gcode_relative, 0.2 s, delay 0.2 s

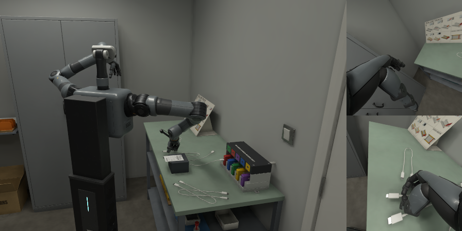R 422 -254 884, -10 32 -94, 98 -15 -15, 0, tips 18 37 108, 24 51 110, 6 44 71, -13 41 63. L 521 207 1385, 0 0 -100, -100 0 0, 96, tips 17 13 122, 29 -106 123, 6 -107 125, -18 -107 121. Base. Camera -1116 -777 1668, 91 29 -30, 31 -95 1

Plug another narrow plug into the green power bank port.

T1 G91 G1 X0.0 Y-0.1 Z2.1
T1 M100 (middle) 0.0 0.0 -0.9
T1 M100 (ring) 0.0 -0.7 -1.1
